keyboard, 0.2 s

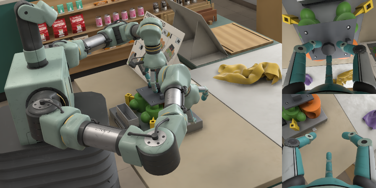R 87 740 1236, 23 77 59, 83 16 -53, 77, tips 0 -46 147, 41 24 147, -40 23 147. L -27 789 1503, 0 100 0, -72 0 69, 46, tips 0 31 147, 27 -15 147, -27 -15 146. Base. Camera 950, -6 48 88, 99 12 0

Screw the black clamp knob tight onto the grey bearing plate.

L> r1 x1
